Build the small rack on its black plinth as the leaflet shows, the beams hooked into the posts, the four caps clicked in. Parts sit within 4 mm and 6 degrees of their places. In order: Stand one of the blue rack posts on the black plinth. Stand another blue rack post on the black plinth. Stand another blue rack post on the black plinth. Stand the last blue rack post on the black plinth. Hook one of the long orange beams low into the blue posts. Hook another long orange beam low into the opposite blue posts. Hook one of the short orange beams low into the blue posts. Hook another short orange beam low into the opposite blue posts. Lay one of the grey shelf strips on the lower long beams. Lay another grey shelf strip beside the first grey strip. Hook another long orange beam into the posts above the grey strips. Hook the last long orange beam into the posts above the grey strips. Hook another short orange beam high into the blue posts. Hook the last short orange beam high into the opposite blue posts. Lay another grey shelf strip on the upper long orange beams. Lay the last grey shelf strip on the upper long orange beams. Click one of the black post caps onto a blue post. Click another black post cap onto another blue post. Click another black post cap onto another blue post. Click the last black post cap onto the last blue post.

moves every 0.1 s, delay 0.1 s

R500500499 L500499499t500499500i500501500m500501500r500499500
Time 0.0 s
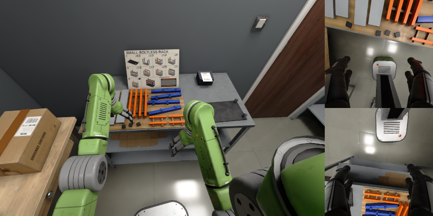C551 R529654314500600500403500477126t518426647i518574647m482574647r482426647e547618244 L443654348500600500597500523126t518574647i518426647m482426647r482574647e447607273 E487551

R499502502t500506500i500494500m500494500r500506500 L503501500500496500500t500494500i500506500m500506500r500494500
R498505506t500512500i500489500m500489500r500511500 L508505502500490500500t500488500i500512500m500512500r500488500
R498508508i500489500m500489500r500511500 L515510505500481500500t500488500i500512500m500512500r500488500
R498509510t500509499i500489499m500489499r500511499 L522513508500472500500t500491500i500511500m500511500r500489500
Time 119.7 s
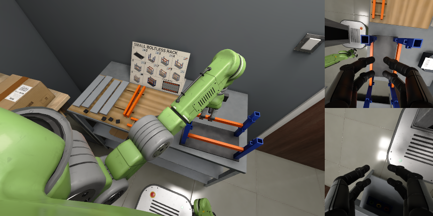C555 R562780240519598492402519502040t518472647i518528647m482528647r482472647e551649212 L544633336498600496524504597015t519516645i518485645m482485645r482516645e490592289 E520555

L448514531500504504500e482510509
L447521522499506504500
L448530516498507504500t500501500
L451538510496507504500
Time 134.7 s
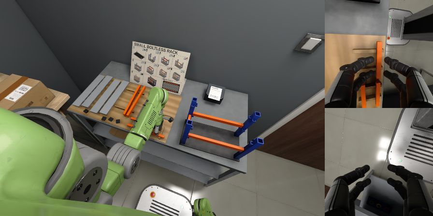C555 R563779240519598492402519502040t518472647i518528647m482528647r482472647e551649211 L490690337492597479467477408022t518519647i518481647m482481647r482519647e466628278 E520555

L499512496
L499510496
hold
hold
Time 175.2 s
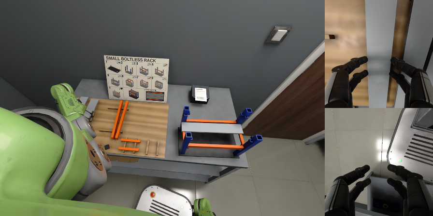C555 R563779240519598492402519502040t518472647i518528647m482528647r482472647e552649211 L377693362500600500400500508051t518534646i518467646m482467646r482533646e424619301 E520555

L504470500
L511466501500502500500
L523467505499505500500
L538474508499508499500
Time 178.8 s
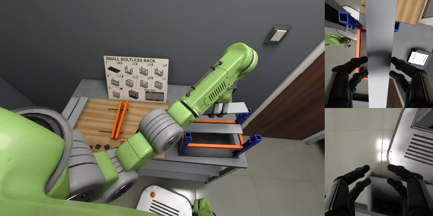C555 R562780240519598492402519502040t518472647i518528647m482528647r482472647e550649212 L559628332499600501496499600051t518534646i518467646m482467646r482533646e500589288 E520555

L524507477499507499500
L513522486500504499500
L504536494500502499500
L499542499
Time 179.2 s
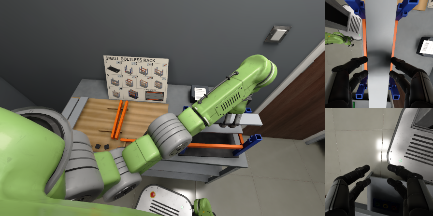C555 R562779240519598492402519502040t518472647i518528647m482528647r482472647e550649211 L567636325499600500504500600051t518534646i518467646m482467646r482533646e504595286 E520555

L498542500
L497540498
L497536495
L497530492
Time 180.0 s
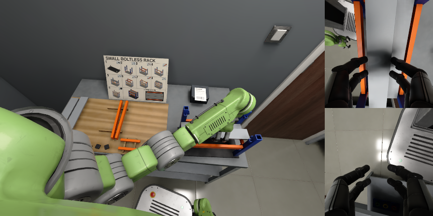C555 R562779240519598492402519502040t518472647i518528647m482528647r482472647e550649211 L567662321500600500504500600051t518534646i518467646m482467646r482533646e501612283 E520555

hold
hold
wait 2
L497499500
hold
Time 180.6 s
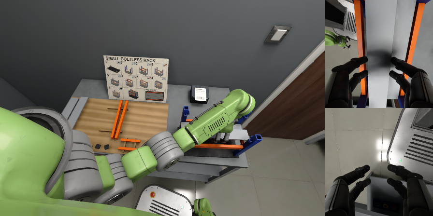C555 R562779240519598492402519502040t518472647i518528647m482528647r482472647e550649211 L566662321500600500504500600051t518534646i518467646m482467646r482533646e501613282 E520555

hold
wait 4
L499501496
L499504493499500501500
L500505493498500502500
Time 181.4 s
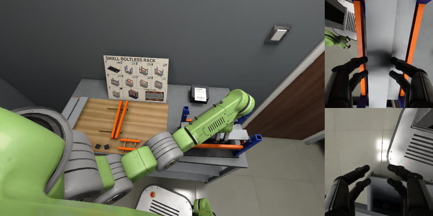C555 R562779240519598492402519502040t518472647i518528647m482528647r482472647e550649211 L566663320500600500504500600051t518534646i518467646m482467646r482533646e501613282 E520555

L502504495498500503500
L501504497499500505500
L500503498500500505500
L499502498
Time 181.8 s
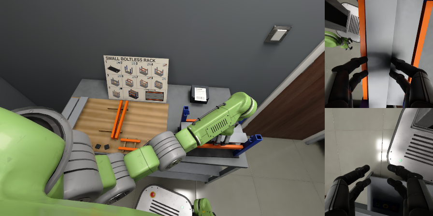C555 R562779240519598492402519502040t518472647i518528647m482528647r482472647e550649211 L567665319493600498503502600051t518534646i518467646m482467646r482533646e504611283 E520555

L497501499
L495499500
L495498500
L497499499
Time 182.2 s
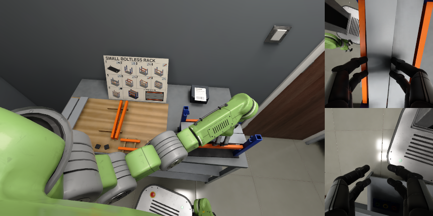C555 R562779240519598492402519502040t518472647i518528647m482528647r482472647e550649211 L566666319492600498503502600051t518534646i518467646m482467646r482533646e503612283 E520555

L499501499
hold
hold
hold
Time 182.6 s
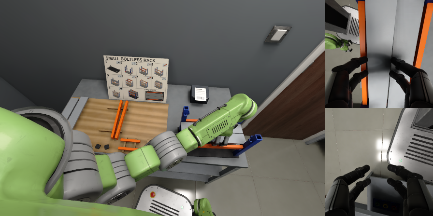C555 R562779240519598492402519502040t518472647i518528647m482528647r482472647e550649211 L566667319492600498503502600051t518534647i518467647m482467646r482534646e503612283 E520555

Lt500494499i500509499m500509499r500491499
Lt500498500i500503500m500503500r500497500
Lt500501500i500499500m500499500r500501500
Lt500501500i500499500m500499500r500501500
Lt500502500i500498500m500498500r500502500
Lt500503500i500496500m500496500r500503500
hold
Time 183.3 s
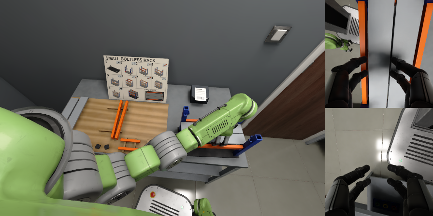C555 R562779240519598492402519502040t518472647i518528647m482528647r482472647e551649211 L566666319492600498503502600054t518536647i518465647m482465646r482535647e504612283 E520555

Lt500502500
L498500500
Lm500499500r500501500
hold
hold
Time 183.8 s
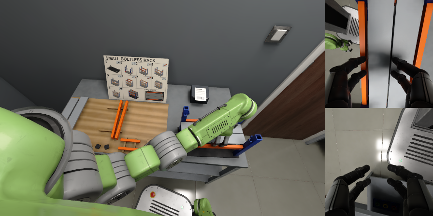C555 R562779240519598492402519502040t518472647i518528647m482528647r482472647e551649211 L566667319492600498503502600060t518538647i518462647m482462646r482538647e503612283 E520555

L499492499
L499483500
L499472502
L499463505
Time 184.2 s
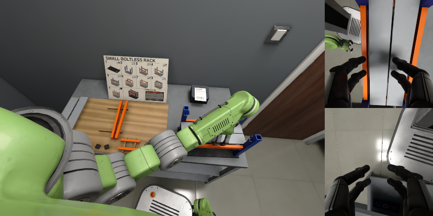C555 R562779240519598492402519502040t518472647i518528647m482528647r482472647e550649211 L566660319492600498503502600060t518538647i518462647m482462646r482538646e504608283 E520555

L499453507
L498448510t500497500i500503500m500503500r500497500
L495449514499502500500t500491500i500508500m500508500r500492500
L490456518498504500500t500488500i500512500m500512500r500488500
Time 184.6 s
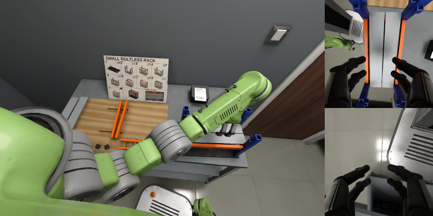C555 R562779240519598492402519502040t518472647i518528647m482528647r482472647e550649211 L565639324493600498504503600055t518535647i518464647m482464646r482536647e505594286 E520555

L479472525498508499500t500488500i500512500m500512500r500488500
L467488533497512498500t500488500i500512500m500512500r500488500
L457498537496515498500t500498499i500503499m500503499r500497499
L451502538496516498500t500494498i500508498m500508498r500492498e476502516
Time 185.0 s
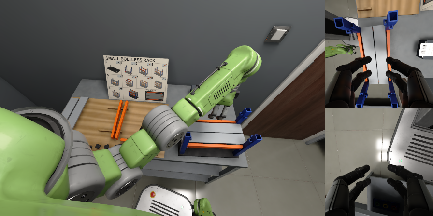C555 R562779240519598492402519502040t518472647i518528647m482528647r482472647e550649211 L552632337495600494521507597028t518521647i518477647m482477646r482523646e498587292 E520555

L450504536497516497500t500497500i500504500m500503500r500497500
L451505532497516497500t500498500i500503500m500502500r500498500e476504512
L448506528497516497500t500496500i500506499m500506499r500494499e475505510
L445507526498516496500t500501500i500499500m500499500r500501500e473507509
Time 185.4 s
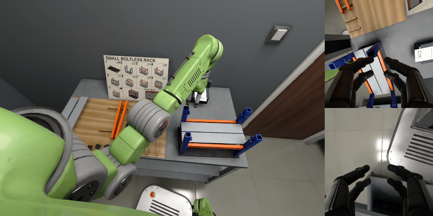C555 R563779240519598492402519502040t518472647i518528647m482528647r482472647e551649210 L531634352498599490544510589022t518519646i518481646m482480646r482520646e487589297 E520555

L443509524499516496500t500497499i500504499m500504499r500496499e473508507
L442511522499516496500t500501501i500498501m500499501r500501501e473508506
Re500499504 L442511518499516495500t500498500i500503500m500502500r500498500e474510504
L442512515500517495500t500495499i500507498m500507498r500493498e474511503
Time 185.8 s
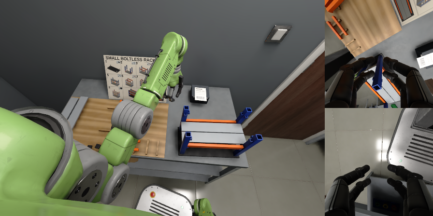C555 R563779240519598492402519502040t518472647i518528647m482528647r482472647e551649210 L506638362504599487565507575019t518518646i518483646m482482646r482518646e475593300 E520555

L442514513501517495500t500501501i500499501m500499501r500501501
L443516511501516495500t500502501i500497501r500502501
L442516509502517495500m500496502e475510499
L440518507503518494500e475512499
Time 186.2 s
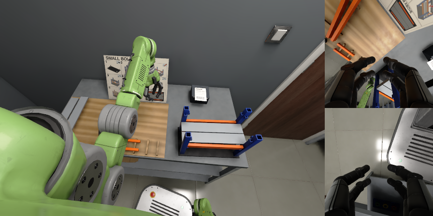C555 R563779240519598492402519502040t518472647i518528647m482528647r482472647e551649210 L481645367509599487583500556019t518518647i518483646m482482646r482518646e464597300 E520555

Re500499503 L441519506504517494500e476512498
L442520505505517495500
L443521504506517496500
L444523503506517496500
